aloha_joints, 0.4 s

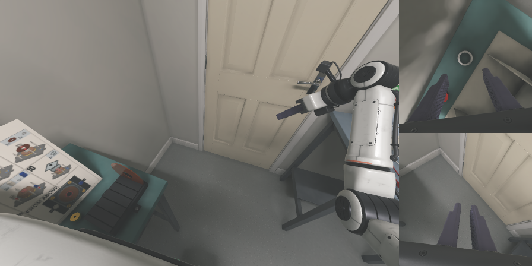R joints 54 11 -4 78 33 -101 -26, 664 -203 1029, 45 35 -82, 61 -79 0, 18. L joints 27 126 -58 77 128 -76 -12, 185 715 1057, 0 0 -100, 53 -85 0, 65. Torso joints 396. Base. Head 15 45. Camera 149 20 1367, 69 18 -71, 25 -97 0
[0.463, 2.203, -1.009, 1.342, 2.239, -1.328, -0.208, 0.51, 0.945, 0.189, -0.073, 1.359, 0.569, -1.764, -0.452, 0.14, 0.396, 0.000, 0.000, 0.000, 0.255, 0.783]

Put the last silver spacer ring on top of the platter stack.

[0.486, 2.074, -1.189, 1.400, 2.188, -1.088, -0.174, 0.51, 0.946, 0.189, -0.073, 1.360, 0.569, -1.764, -0.452, 0.14, 0.395, 0.000, 0.000, 0.000, 0.254, 0.783]
